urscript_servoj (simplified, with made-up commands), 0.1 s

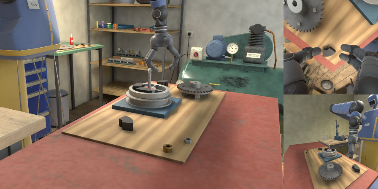R joints 105 15 -114 96 -67 7 -37, 797 37 106, 11 1 -99, -88 -47 -10, 54, tips 0 -39 163, 15 38 165, -15 37 165. Torso joints 716. Camera 1045 -1259 374, -25 92 -29, 96 27 3
servoj([1.8407, 0.2564, -1.9848, 1.6730, -1.1723, 0.1179, -0.6487])
rq_move(165)
set_thumb([0.000, -0.039, 0.163])
set_index([0.015, 0.038, 0.165])
set_middle([-0.015, 0.037, 0.165])
set_torso([0.716])

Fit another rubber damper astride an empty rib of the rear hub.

servoj([1.8100, 0.1845, -1.9829, 1.5804, -1.1939, 0.1962, -0.7025])
set_middle([-0.015, 0.038, 0.165])
